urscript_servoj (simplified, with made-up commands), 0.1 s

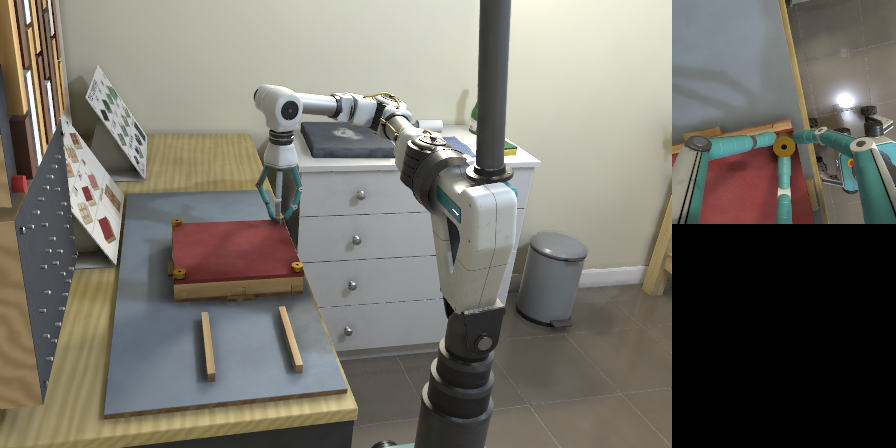R joints 104 99 -84 119 -85 101 63, 353 -438 78, 0 0 -100, -74 68 0, 20, tips 0 -16 198, 15 9 199, -13 8 199. Torso joints 237. Base. Camera 617 1049 784, -24 -87 -43, -97 24 7
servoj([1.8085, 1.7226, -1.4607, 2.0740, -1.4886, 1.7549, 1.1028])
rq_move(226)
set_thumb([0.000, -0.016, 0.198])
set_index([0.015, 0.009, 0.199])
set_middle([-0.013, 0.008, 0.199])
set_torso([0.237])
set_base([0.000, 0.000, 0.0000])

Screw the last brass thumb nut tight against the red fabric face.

servoj([1.8014, 1.7253, -1.4526, 2.0898, -1.4920, 1.7523, 1.2642])
rq_move(248)
set_thumb([0.000, -0.007, 0.195])
set_index([-0.003, -0.001, 0.192])
set_middle([0.004, -0.001, 0.192])
